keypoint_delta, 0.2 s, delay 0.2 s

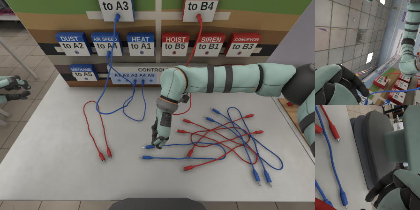R -14 424 176, -49 87 -6, 9 -2 -100, 7, tips 14 25 91, 15 53 92, 5 36 62. L -306 244 226, 67 51 54, -62 79 3, 7, tips 14 -25 90, 15 -53 92, 5 -36 62. Base. Head 0 41. Camera 503, 0 81 59, 100 0 0

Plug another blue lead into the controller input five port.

R498522498499500498499501507t500500500i500500500m500500500 L501500500497503500503496499t500500500i500500500m500500499 B500500500 E501500
